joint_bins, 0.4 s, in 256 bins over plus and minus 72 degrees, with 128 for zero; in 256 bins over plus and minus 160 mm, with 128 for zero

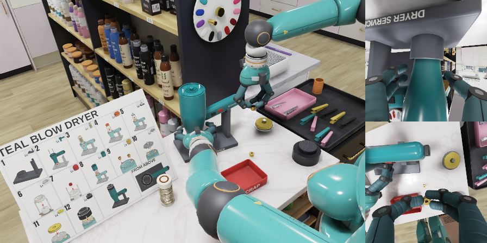R joints 78 94 -70 113 -82 80 -10, 401 -379 174, 2 0 -100, -67 -74 -1, 5, tips 0 -12 130, 12 6 129, -12 13 131. L joints 90 -4 -101 42 -41 -9 51, 571 -312 85, 50 -80 -34, 85 53 1, 74, tips 0 46 145, 12 -45 146, -12 -46 147. Torso joints 479. Base. Camera 197 410 735, 40 -69 -60, -89 -45 -8

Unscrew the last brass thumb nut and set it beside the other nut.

113 134 122 137 117 110 197 0 128 128 128 128 129 129 128 129 128 128 128 128 128 128 128 128 151 128 128 128 128 128 128 128 128 128 128 128 128 128
